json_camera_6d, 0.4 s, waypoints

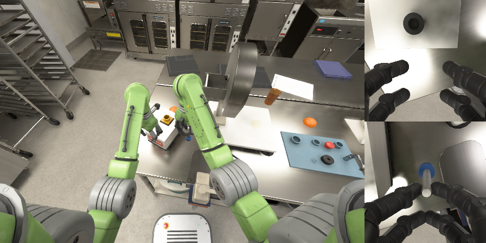R 19 43 665, 1 61 79, 87 38 -31, 7, tips 18 -9 148, 18 13 147, -18 5 146, -18 -6 146. L -149 60 692, 0 58 81, 84 44 -32, 36, tips 19 26 147, 18 -26 147, -18 -26 147, -18 26 147. Base. Head 0 53. Camera 770, 0 -60 -80
{"right": {"position": [0.019, 0.043, 0.665], "rotation": [0.488, -0.691, 0.534, 0.873, 0.381, -0.305], "gripper": 0.007, "thumb": [0.018, -0.009, 0.148], "index": [0.018, 0.013, 0.147], "middle": [-0.018, 0.005, 0.146], "ring": [-0.018, -0.006, 0.146]}, "left": {"position": [-0.149, 0.060, 0.692], "rotation": [0.549, -0.679, 0.487, 0.836, 0.444, -0.323], "gripper": 0.036, "thumb": [0.019, 0.026, 0.147], "index": [0.018, -0.026, 0.147], "middle": [-0.018, -0.026, 0.147], "ring": [-0.018, 0.026, 0.147]}, "base": [0.000, 0.000, 0.000], "head": [-0.009, 0.921]}

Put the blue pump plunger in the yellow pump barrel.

{"right": {"position": [-0.061, -0.053, 0.675], "rotation": [0.488, -0.694, 0.529, 0.873, 0.388, -0.296], "gripper": 0.000, "thumb": [0.018, 0.003, 0.142], "index": [0.018, -0.007, 0.137], "middle": [-0.018, -0.008, 0.138], "ring": [-0.018, 0.008, 0.138]}, "left": {"position": [-0.186, 0.129, 0.658], "rotation": [0.549, -0.663, 0.509, 0.836, 0.438, -0.330], "gripper": 0.036, "thumb": [0.019, 0.026, 0.147], "index": [0.018, -0.026, 0.147], "middle": [-0.018, -0.025, 0.147], "ring": [-0.018, 0.026, 0.147]}, "base": [0.000, 0.000, 0.000], "head": [-0.008, 0.921]}
